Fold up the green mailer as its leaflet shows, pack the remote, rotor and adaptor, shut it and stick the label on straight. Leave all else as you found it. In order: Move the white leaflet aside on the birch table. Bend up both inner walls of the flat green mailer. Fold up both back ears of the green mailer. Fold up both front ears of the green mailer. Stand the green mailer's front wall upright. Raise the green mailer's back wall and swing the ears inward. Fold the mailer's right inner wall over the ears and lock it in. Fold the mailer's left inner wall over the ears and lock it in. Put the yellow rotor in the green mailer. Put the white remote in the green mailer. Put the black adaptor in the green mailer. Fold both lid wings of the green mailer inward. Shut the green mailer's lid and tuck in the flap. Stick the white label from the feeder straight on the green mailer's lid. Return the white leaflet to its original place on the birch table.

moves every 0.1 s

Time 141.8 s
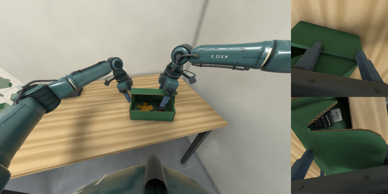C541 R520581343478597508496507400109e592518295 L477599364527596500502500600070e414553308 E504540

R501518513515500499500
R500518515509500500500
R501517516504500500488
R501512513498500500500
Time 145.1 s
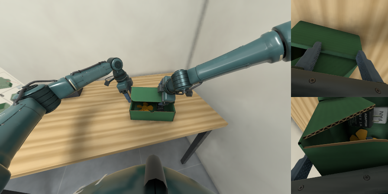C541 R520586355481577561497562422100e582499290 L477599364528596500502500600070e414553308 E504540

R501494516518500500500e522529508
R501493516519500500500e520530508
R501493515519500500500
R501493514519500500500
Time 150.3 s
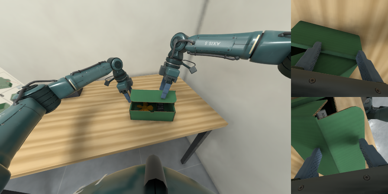C541 R520574342476596482495481402075e584515298 L477599364528596500502500600070e414553308 E504540

R500506503504500499500e502494497
R500509505509500499500
R500513507513500499500
R501517509513500499500
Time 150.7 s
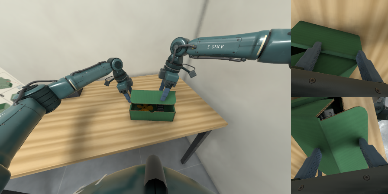C541 R520578343478597497496496400075e586513296 L477599364528596500502500600070e413554308 E504540

R500519511511500500500
R501518514507500500500
R501517515502500500500
R501515516498500500500
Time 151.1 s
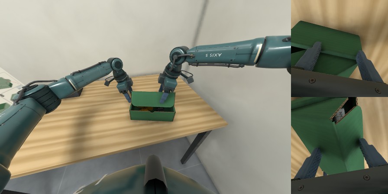C541 R520585348478597505496504400075e587515297 L477599364528596500502500600070e414554308 E504540

R501513517494500500500
R501512516493500500500
R501514511500500500500
R500516506508500500500
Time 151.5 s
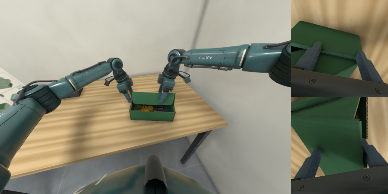C541 R520589352478597502496501400075e584520300 L477599364528596500502500600070e414554308 E504540

R500517500513500499500
R500516496515500499500
R500512495513500500500e508487491
R500509495510500500500
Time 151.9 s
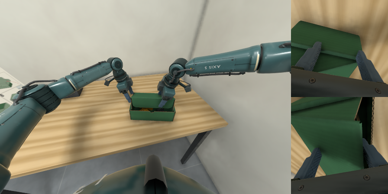C541 R520593350478595523495523403076e588515296 L477599364528596500502500600070e413553308 E504540

L500521500
R500504499
hold
hold
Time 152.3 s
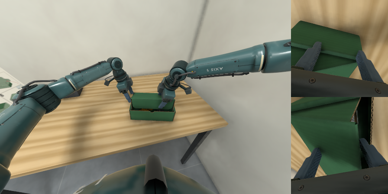C541 R520593349478594526495526404076e588513295 L477599364528596500502500600070e413553308 E504540

R500504496496500500505
R500504492493500500520
R499504490492500500500
R499503489493500500518
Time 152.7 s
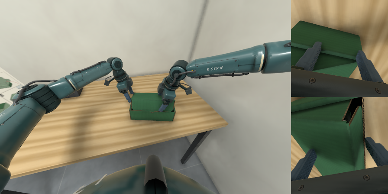C541 R520593346478596520495519402102e589514295 L477599364528596500502500600070e413553308 E504540

R499505486494500500500
R499507487494500500500 L500519500
R500511491 L498506499500501503500
R500515494 L493491498500502503460
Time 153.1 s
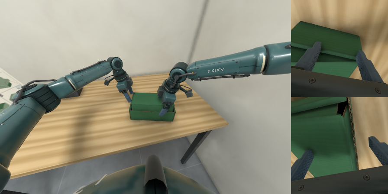C541 R519596341478596515496515401110e589514294 L476598363527596499503501600070e413553307 E504540

R500514497 L480476493500502502500
R500511498499500500500 L468466488
R500511499 L460468485e467485484
R500511499 L458472485e467487481
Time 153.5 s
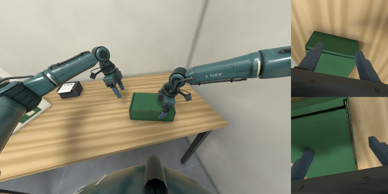C541 R519601340478596515496515401110e589517295 L462586358526597499504500600059e403548303 E504540

L464477488e474488484
L474483490
R500504499 L487491495
L495498499500501500500
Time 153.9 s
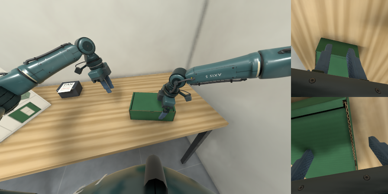C541 R519600341478596516495515401110e589516295 L453578354526597499504500600030e395544297 E504540

hold
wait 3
L501501501
hold
L501501501
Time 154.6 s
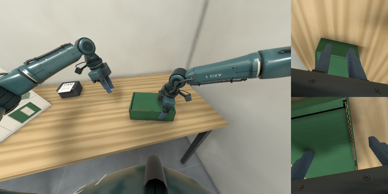C541 R519600341478596516495516401110e589516295 L453579354526597499505500600030e395544297 E504540

hold
L500501501
hold
R500497499
R500485499
R501473507500500503460
